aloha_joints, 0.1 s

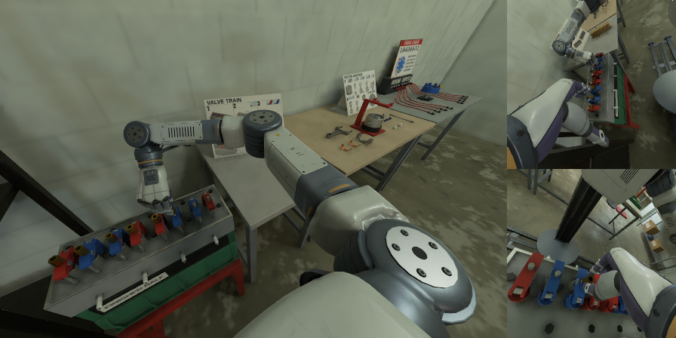R joints 92 19 -95 69 130 -98 -107, 515 -63 128, -1 0 -100, -92 38 1, 4, tips 15 33 124, 16 59 126, 7 45 62, -11 43 56, -22 41 51. L joints 64 63 -20 112 113 -102 -17, 410 285 320, 1 0 -100, -34 94 0, 96, tips 15 12 123, 21 -106 124, 4 -106 125, -13 -107 122, -28 -104 102. Torso joints 628. Base. Head -40 40. Camera 115 -54 549, 59 -49 -65, -64 -77 0
[1.123, 1.106, -0.346, 1.958, 1.965, -1.786, -0.300, 1.00, 0.015, 0.012, 0.123, 0.021, -0.106, 0.124, 0.004, -0.106, 0.125, -0.013, -0.107, 0.122, -0.028, -0.104, 0.102, 1.613, 0.339, -1.667, 1.206, 2.265, -1.713, -1.860, 0.05, 0.015, 0.033, 0.124, 0.016, 0.059, 0.126, 0.007, 0.045, 0.062, -0.011, 0.043, 0.056, -0.022, 0.041, 0.051, 0.628, 0.000, 0.000, 0.000, -0.695, 0.701]

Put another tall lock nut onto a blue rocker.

[1.156, 1.092, -0.355, 1.942, 1.968, -1.806, -0.287, 1.00, 0.015, 0.012, 0.123, 0.021, -0.106, 0.124, 0.004, -0.106, 0.125, -0.013, -0.107, 0.122, -0.028, -0.104, 0.102, 1.641, 0.372, -1.700, 1.250, 2.300, -1.633, -1.790, 0.00, 0.017, 0.050, 0.118, 0.018, 0.041, 0.119, 0.007, 0.045, 0.062, -0.011, 0.043, 0.056, -0.021, 0.041, 0.051, 0.620, 0.000, 0.000, 0.000, -0.695, 0.701]
